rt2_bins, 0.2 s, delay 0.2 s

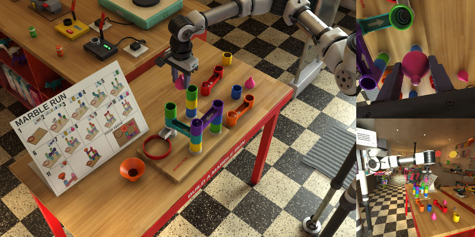R 767 88 234, 1 -1 -100, 97 -23 1, 40. Base. Camera 317 968 1145, 31 -59 -74, -89 -46 0

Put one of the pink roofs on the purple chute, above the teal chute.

0 102 151 125 128 128 128 252 128 128 128
